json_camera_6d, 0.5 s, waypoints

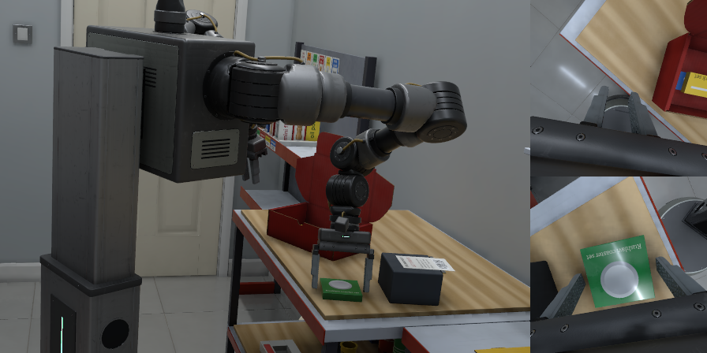R 166 238 1514, -8 99 -7, -100 -8 -3, 103. L -40 2 1920, 10 91 41, 70 23 -68, 30. Base. Camera 599, 8 -97 -23
{"right": {"position": [0.166, 0.238, 1.514], "rotation": [0.035, -0.064, -0.997, -0.996, -0.081, -0.030], "gripper": 0.103}, "left": {"position": [-0.040, 0.002, 1.920], "rotation": [0.711, -0.354, 0.607, 0.695, 0.226, -0.683], "gripper": 0.030}, "base": [0.000, 0.000, 0.000]}

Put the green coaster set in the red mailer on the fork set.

{"right": {"position": [0.165, 0.239, 1.514], "rotation": [0.027, -0.062, -0.998, -0.996, -0.083, -0.022], "gripper": 0.077}, "left": {"position": [-0.041, 0.002, 1.920], "rotation": [0.711, -0.355, 0.607, 0.695, 0.226, -0.683], "gripper": 0.030}, "base": [0.000, 0.000, 0.001]}
